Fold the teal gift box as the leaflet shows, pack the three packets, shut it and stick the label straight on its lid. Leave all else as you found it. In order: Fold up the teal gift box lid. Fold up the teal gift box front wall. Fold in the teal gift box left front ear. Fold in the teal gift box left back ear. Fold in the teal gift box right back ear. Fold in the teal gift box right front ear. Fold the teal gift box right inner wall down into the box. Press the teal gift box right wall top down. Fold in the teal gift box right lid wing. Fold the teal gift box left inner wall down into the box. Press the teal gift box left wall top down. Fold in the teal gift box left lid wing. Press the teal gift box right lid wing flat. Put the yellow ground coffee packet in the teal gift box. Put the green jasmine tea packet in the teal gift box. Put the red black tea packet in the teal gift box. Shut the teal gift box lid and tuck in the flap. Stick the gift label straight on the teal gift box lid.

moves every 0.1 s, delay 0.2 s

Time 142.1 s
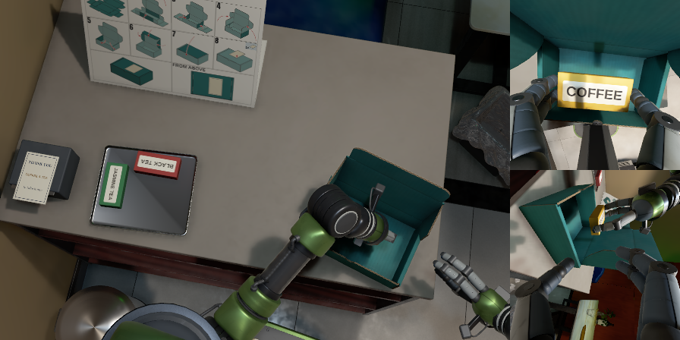C573 R600807292433525570478403513060t500461645i512538646m488538647e569780197 L562813317512596525589501455099t500558646i512442647m488442647e482781250

hold
hold
hold
hold
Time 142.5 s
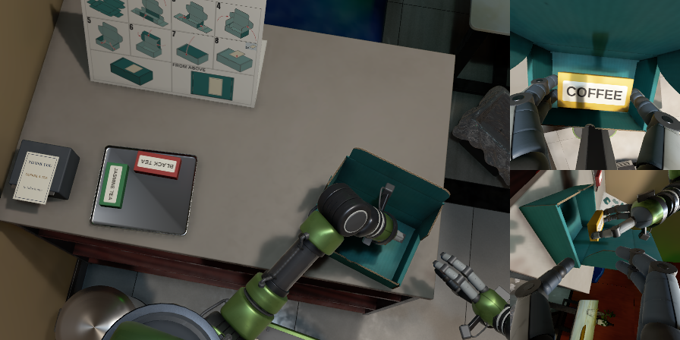C573 R600807292433525570478403513060t500461645i512538646m488538647e569780197 L565813317513596525589500454099t500558646i512442647m488442647e484781252

hold
L499500500
hold
hold
L499499500
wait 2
L501506502
L502514505
L502524505
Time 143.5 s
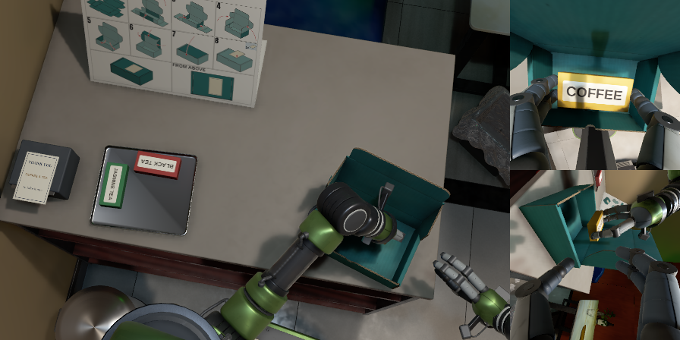C573 R600807292433525570478403513060t500461645i512538646m488538647e569780197 L565813318513596524589500454099t500558646i512442647m488442647e484781252

L501531503
L500535501
L499536500
L499532499
